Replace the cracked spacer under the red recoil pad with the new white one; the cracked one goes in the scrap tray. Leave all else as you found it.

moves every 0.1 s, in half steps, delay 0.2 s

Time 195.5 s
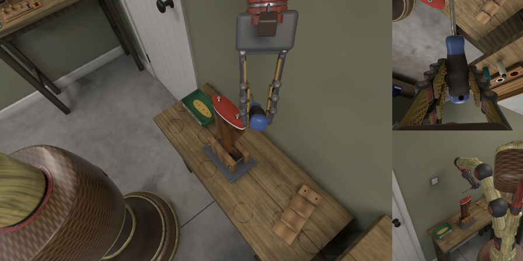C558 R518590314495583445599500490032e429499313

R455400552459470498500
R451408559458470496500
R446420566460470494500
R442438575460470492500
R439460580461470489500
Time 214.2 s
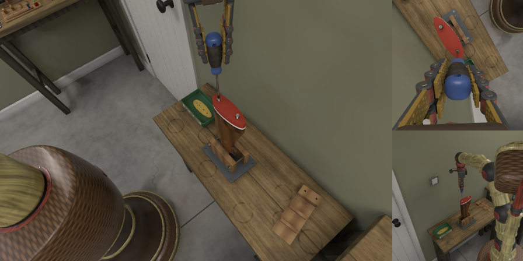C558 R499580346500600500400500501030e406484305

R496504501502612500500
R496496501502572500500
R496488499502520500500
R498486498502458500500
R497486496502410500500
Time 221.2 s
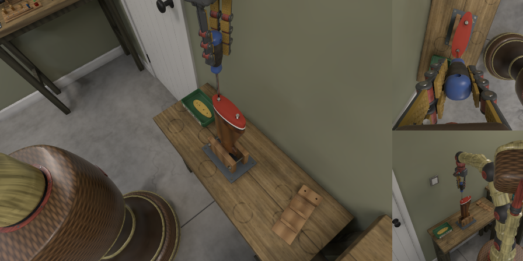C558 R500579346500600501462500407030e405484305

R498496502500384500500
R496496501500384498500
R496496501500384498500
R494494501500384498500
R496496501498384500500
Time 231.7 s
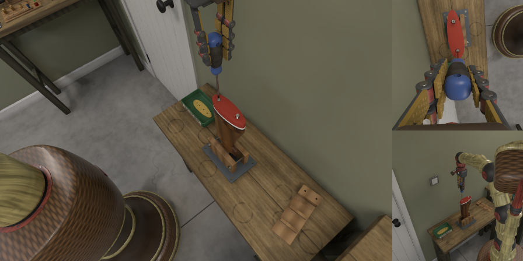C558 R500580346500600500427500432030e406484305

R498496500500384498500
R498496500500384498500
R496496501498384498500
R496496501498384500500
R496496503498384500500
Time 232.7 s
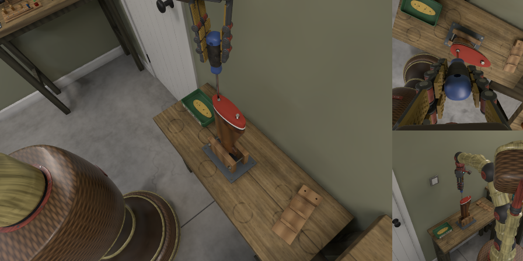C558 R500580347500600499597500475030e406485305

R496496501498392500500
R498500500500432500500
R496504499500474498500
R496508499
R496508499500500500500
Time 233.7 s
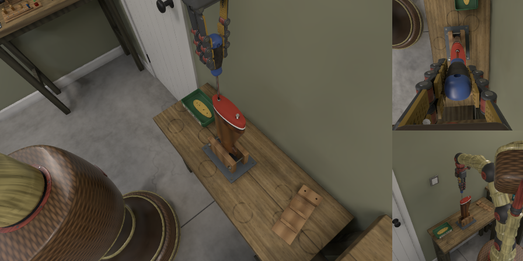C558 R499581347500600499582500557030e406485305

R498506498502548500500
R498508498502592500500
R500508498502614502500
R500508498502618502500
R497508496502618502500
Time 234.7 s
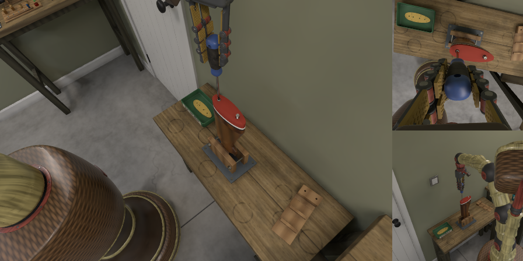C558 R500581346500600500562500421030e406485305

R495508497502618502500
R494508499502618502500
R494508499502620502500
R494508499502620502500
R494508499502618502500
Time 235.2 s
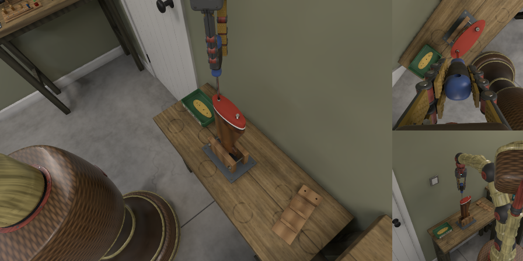C558 R500582346500600500471500404030e406485305

R494508499502618502500
R494508501502618502500
R494508501502618500500
R494508501502618500500
R496508501502618500500
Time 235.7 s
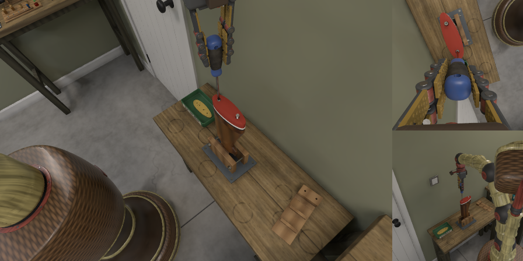C558 R499582346500600500400500490030e406485305

R496508501504618501500
R498506500504612501500
R496498501502572500500
R496490501502520500500
R496486499502458500500
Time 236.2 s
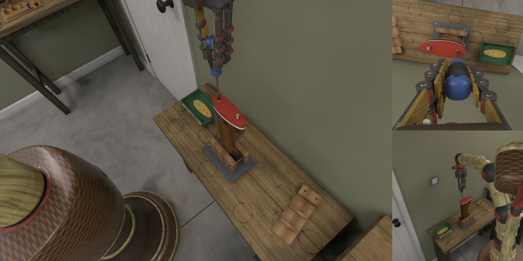C558 R499582346500600500439500579030e406485305

R495486497502410500500
R495492497500388498500
R495494497498384498500
R498496498498384500500
R498496500500384500500
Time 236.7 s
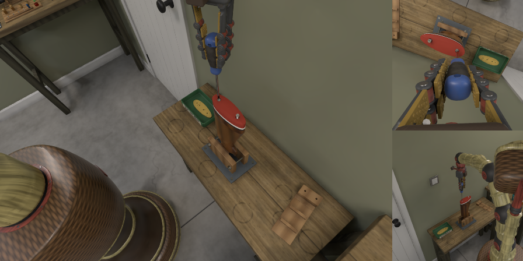C558 R499580346500600501405500531030e405484305

R498498500500384500500
R498496498500384498500
R498496498498384498500
R498494498498384498500
R498496500498384500500
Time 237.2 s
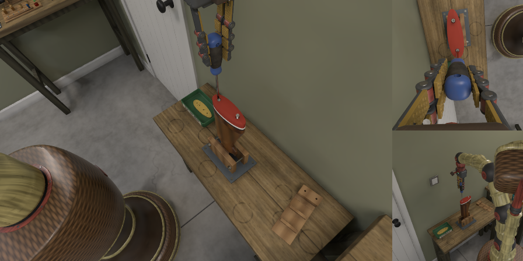C558 R499581346500600501420500440030e405485305

R498496500500384500500
R498496500500384500500
R496496499500384498500
R496496501498382498500
R496496501498382498500
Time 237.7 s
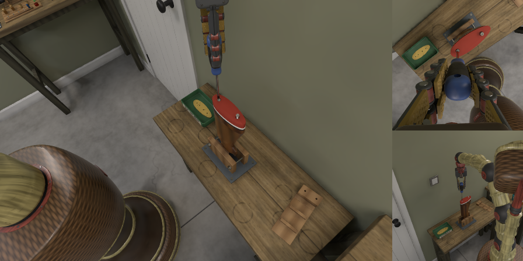C558 R500580346499600500515500401030e406485305

R496496501498384500500
R496496501500384500500
R496496501500384500500
R496496499500384498500
R496496499500384498500
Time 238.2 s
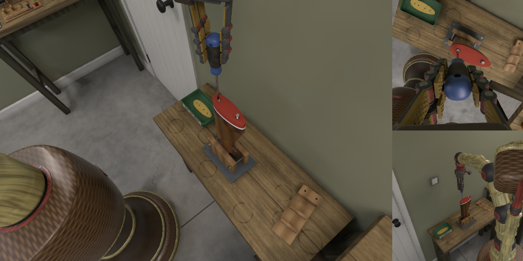C558 R500580347499600500597500476030e406485305

R496496501500392498500
R496500501498430500500
R496504501
R496508499500496500500
R496510499
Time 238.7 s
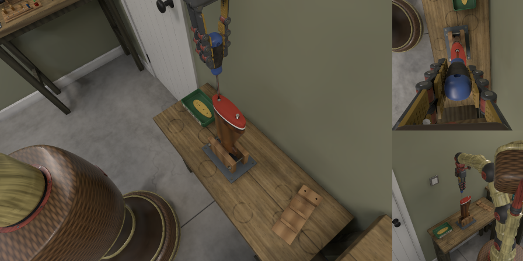C558 R499581347500600499584500555030e406485305

hold
R496506499500500500500
hold
hold
R498508500500546500500
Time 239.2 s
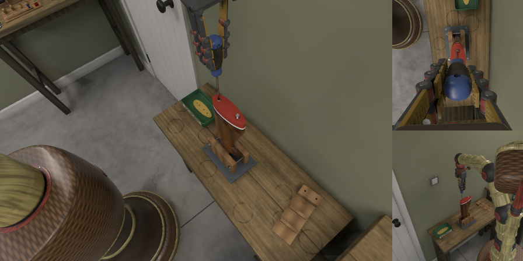C558 R499582346501600500582500557030e406485305

R498508498500590500500
R498508498502608502500
R497508496502610502500
R498508498502612502500
R498508498500612502500
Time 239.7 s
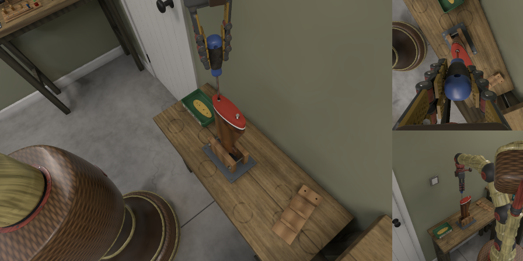C558 R499582347500600499600500509030e406485305

R496508499500612502500
R495508497502612500500
R495508497502612500500
R495508497502608502500
R496508499502582502500
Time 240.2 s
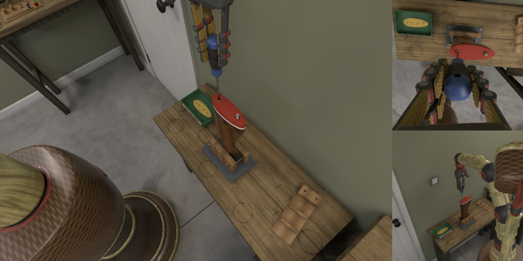C558 R500582346500600499561500421030e406485305

R496508499500554502500
R496508499500540502500
R496508499500538500500
R496508499502538500500
R496508499502540500500
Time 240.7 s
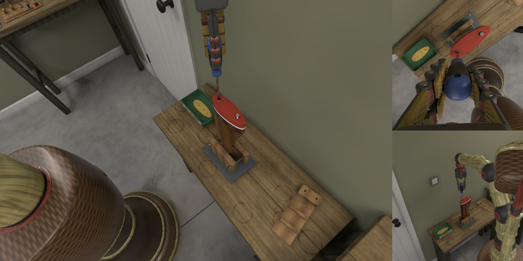C558 R500582346500600500499500400030e407485305

R496510499502544502500
R496510499500550502500
R496510499500552502500
R496510499502552500500
R494510499502554500500
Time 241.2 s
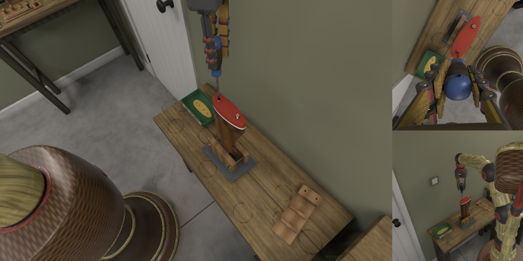C558 R500582346500600500457500410030e406485305

R496510499502554500500
R496510499502554502500
R496510501502554502500
R496510501502554502500
R498496498500482500500
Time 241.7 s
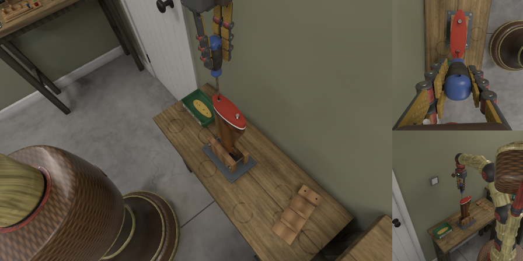C558 R499582346500600500424500436030e406485305

hold
hold
hold
hold
R494502499500516498500
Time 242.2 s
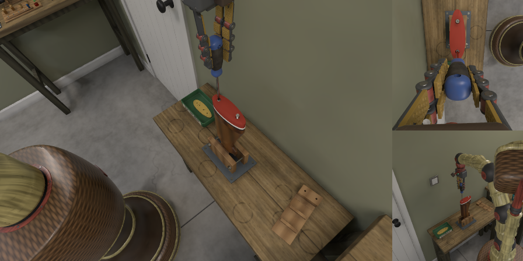C558 R500582346500600500422500437030e406485305

R494508499500532498500
R494508501500526498500
hold
R498508500
hold
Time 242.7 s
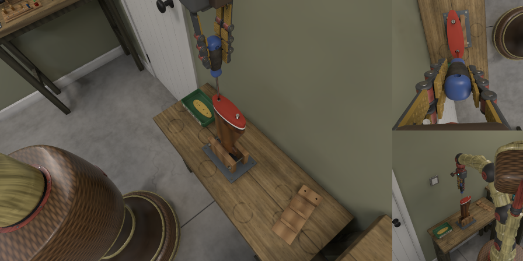C558 R499582346501600500414501449030e405485305

hold
hold
R498508498500514500500
R498508498500526500500
R496508499502522500500
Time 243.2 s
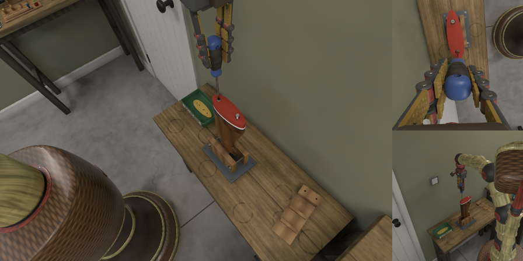C558 R499582346501600500414500450030e406485305

hold
hold
R498508498500506500500
hold
hold
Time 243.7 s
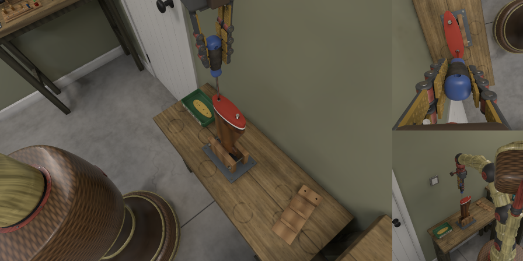C558 R499582346501600500409501459030e405485305

R496502499500494500500
R496496499500484500500
R496488499500486500500
R495482497
R495482497
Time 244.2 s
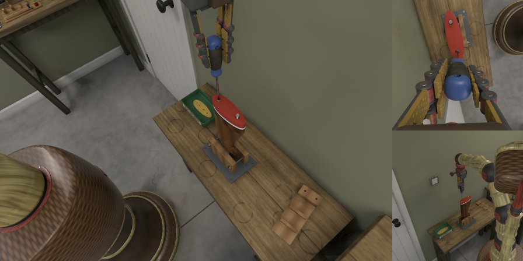C558 R499582346501600500411500454030e405485305

hold
R496496501500498500500
R498498500
hold
hold
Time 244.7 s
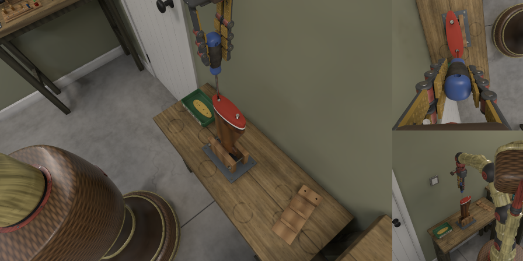C558 R499580346500600500413500451030e405484305

R496494499
hold
R496494499
hold
hold
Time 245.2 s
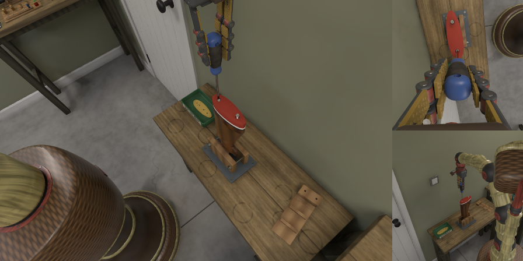C558 R499580346500600500413500451030e405484305

hold
R498492500500454500500
R498490500500406500500
R502488498500386500500
R503488493498384498500
R508486488498384498500
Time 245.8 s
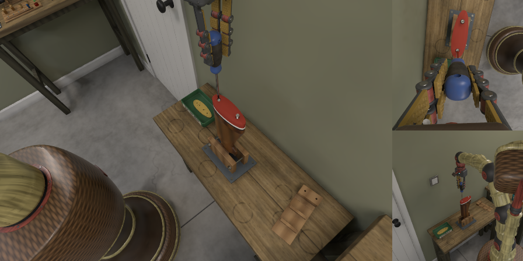C558 R499579346500600500442500419030e405484305

R511486482498384498500
R514490477500384500500
R515494474498384500500
R517494472498384498500
R517494472498384498500
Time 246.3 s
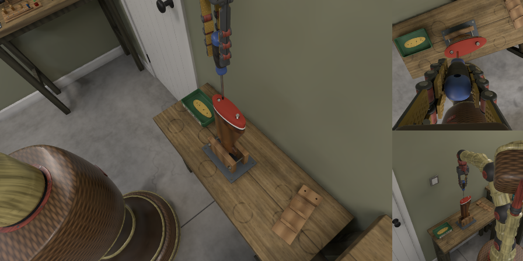C558 R503577341500600500552501415030e407485303

R517496472498384498500
R517496472498384500500
R515496474500384500500
R512496479500384498500
R509496482500384498500
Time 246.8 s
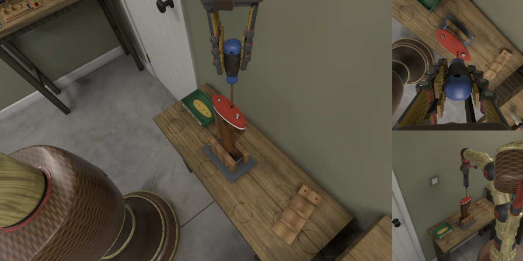C558 R508577334499600500600501494030e410486302

R504496487498384498500
R500498492498384498500
R497496496498384498500
R496496499500384500500
R496496499500392500500
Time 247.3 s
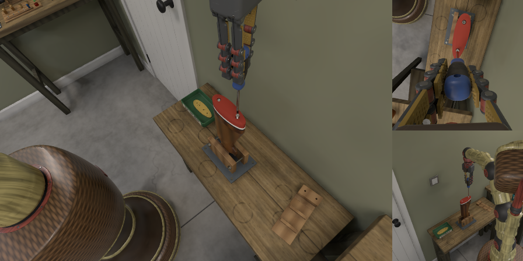C558 R511577331500600499554501584030e411486301

R498496498500430500500
hold
hold
hold
hold
